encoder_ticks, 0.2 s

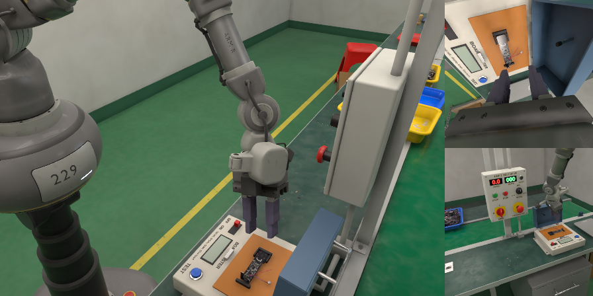R joints -36 61 -20 94 -14 21 129, 574 119 163, 26 -30 -92, 96 4 26, 36. Torso joints 254. Camera 771 -321 661, -46 70 -55, 83 55 0
1643,2739,1816,3114,1891,2292,3515,36,254

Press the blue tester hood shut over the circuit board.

1639,2672,1754,3187,1884,2063,3525,36,254
